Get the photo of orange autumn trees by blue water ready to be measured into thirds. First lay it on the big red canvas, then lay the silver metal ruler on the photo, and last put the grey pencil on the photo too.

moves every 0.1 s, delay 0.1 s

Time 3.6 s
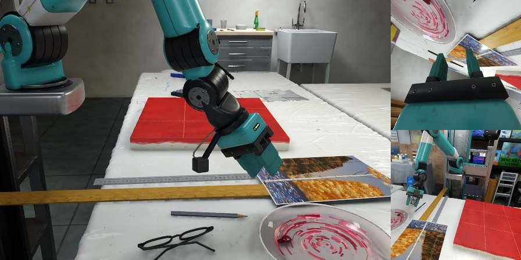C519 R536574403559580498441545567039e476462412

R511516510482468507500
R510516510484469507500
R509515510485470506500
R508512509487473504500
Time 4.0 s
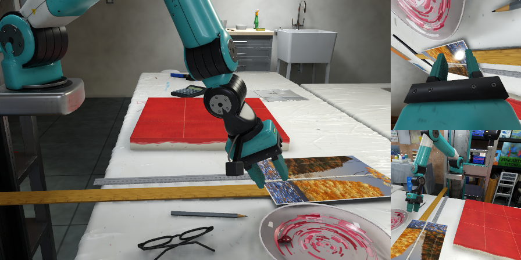C519 R540581407550586503415549521039e482467414

R506509507491479503500
R505506504494486502500
R503504502497493501500
R501502501498497501500
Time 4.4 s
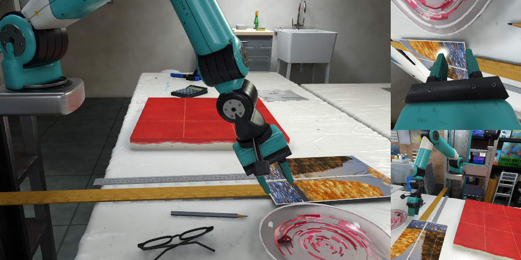C519 R543585409546589505412546492039e485471416

hold
R500499500500500500500
hold
R501503500500500501500
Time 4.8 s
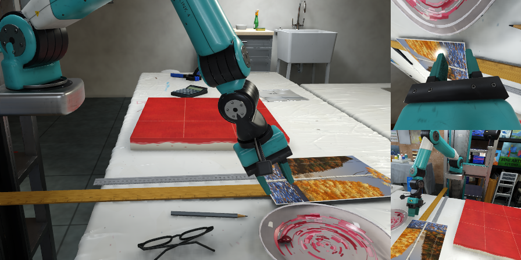C519 R543585409545589505411545490039e485471416

R503509501500500504500
R504516502499500508500
R503519501498500511500
R502518501499500511500
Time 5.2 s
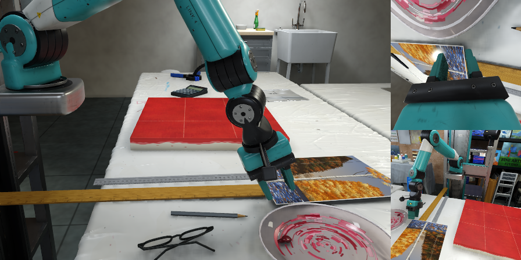C519 R544590410538592504408538490039e487475417

R501513500499500509500
R502507500499499505500
R504502501
R505500501500500501500
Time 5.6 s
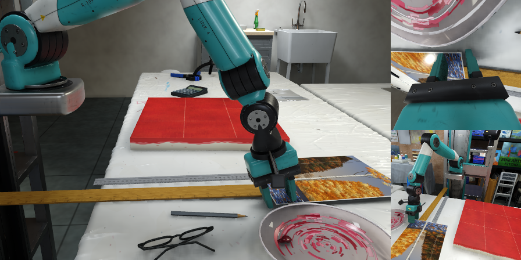C519 R545594410528596503405528488039e491480418

R506501501
R505499501501500495500
R504497501502500487500
R502495500502500481500
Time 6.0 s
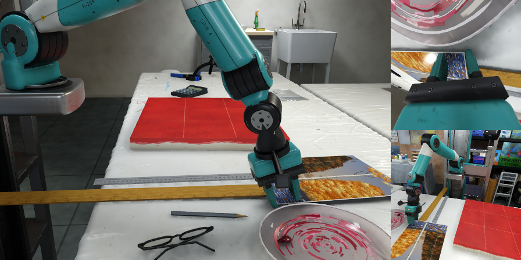C519 R547594410532595504406532489039e491481419

R502494500502500480500
R502495500503500480500
R502495500503500480500
R501495500503500480500
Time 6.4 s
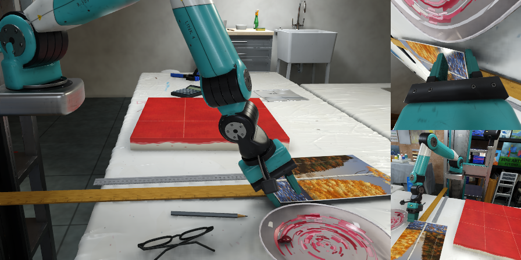C519 R548592410557582507419557490039e489480414

R501495501503500480500
R501494500503500481500
R501493500502500480500
R501494500502500485500
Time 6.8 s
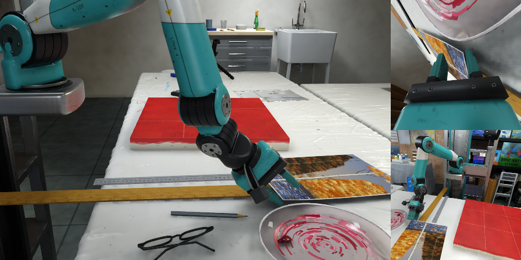C519 R548589411580560509441580493039e488486405

hold
R500499500
R500500500500500500461
R500500500
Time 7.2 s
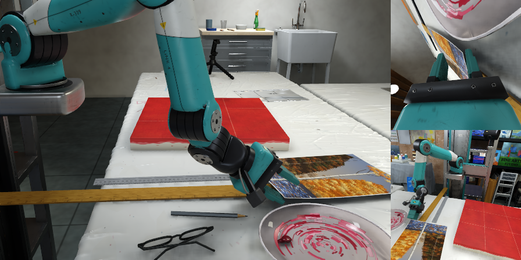C519 R548588410583555510446584494039e488489403

hold
hold
hold
hold
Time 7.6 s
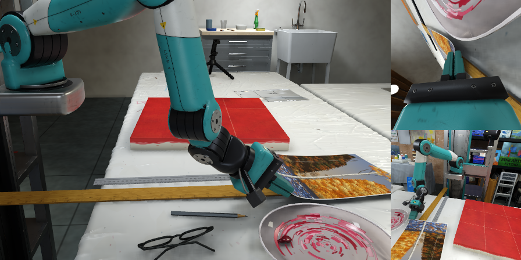C519 R548588410583555510446584494001e488488403

hold
R500492500500500501500
R500482500500500503500
R500467500499500507500
R501454501499499510500
